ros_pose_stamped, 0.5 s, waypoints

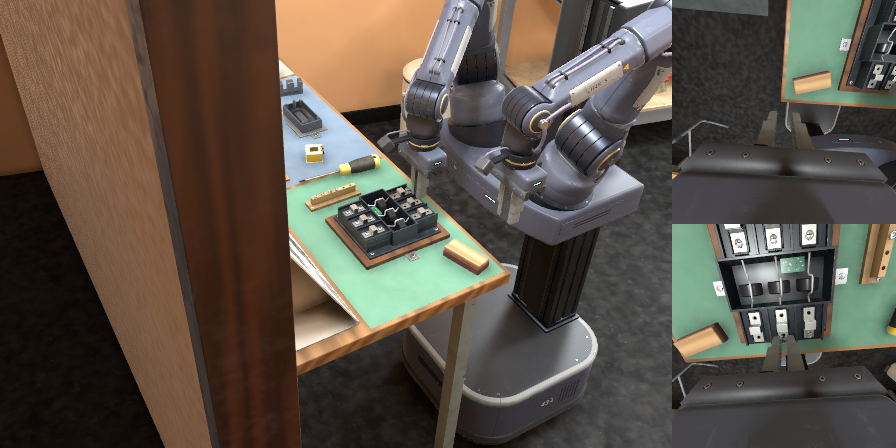R 381 56 939, 0 0 -100, 1 -100 0, 8. L 341 289 1027, 0 0 -100, -1 -100 0, 20. Base. Camera 1146 1092 1915, -36 -67 -64, -88 48 0
right_pose: {position: {x: 0.3814, y: 0.0559, z: 0.9389}, orientation: {x: -1.000, y: -0.003, z: 0.001, w: 0.000}}
right_gripper: {position: 0.0077}
left_pose: {position: {x: 0.3406, y: 0.2893, z: 1.0268}, orientation: {x: 1.000, y: -0.004, z: 0.000, w: 0.002}}
left_gripper: {position: 0.0201}
base: {forward: 0.0000, left: 0.0000, turn_left: 0.000}

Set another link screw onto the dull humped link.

right_pose: {position: {x: 0.3819, y: 0.0565, z: 0.9293}, orientation: {x: -1.000, y: -0.007, z: 0.001, w: -0.002}}
right_gripper: {position: 0.0000}
left_pose: {position: {x: 0.3407, y: 0.2895, z: 1.0268}, orientation: {x: 1.000, y: -0.007, z: -0.001, w: 0.000}}
base: {forward: -0.0001, left: 0.0004, turn_left: 0.000}
